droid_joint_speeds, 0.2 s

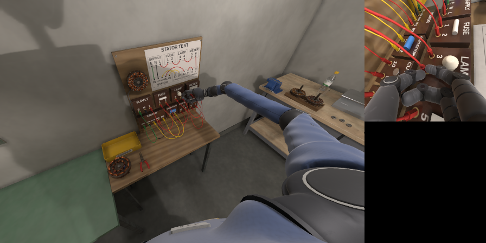R joints 48 53 -52 76 -36 18 53, 991 -357 278, 57 70 -43, 30 31 90, 0, tips 0 -11 173, 15 9 173, -15 -25 120. Torso joints 933. Base. Head -20 45. Camera 133 -36 931, 66 -23 -72, -34 -94 0

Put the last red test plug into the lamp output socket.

[0.00, 0.00, 0.00, 0.00, 0.00, 0.00, 0.00, 1.00, 0.000, -0.060, 0.010, 0.000, 0.148, 0.064, 0.000, 0.000, 0.000, 0.000, 0.000, 0.000, 0.00, 0.00, 0.00]
